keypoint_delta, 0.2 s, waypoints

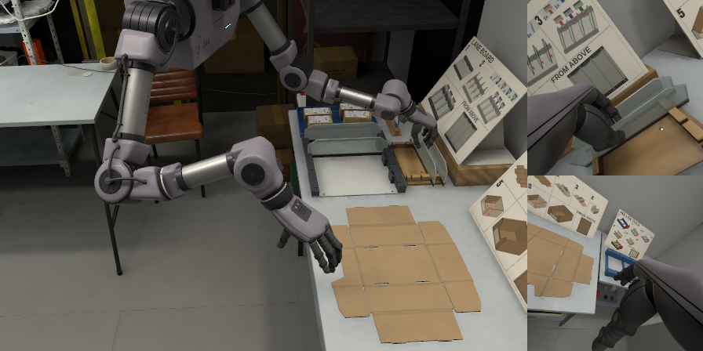R 73 746 756, 0 100 0, 93 0 -38, 96, tips 15 -12 123, 26 105 124, 5 106 125, -16 106 122, -40 102 103. L 513 940 1445, 7 100 0, -100 7 -3, 13, tips 15 -33 125, 22 -61 126, 5 -60 125, -12 -61 122, -31 -62 109. Base. Camera 1016, -1 59 81, 100 2 0

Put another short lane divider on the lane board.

R500500500 L498510499495500501504500501t500500500i500499500m500500499r500500500l500500500 B500500500
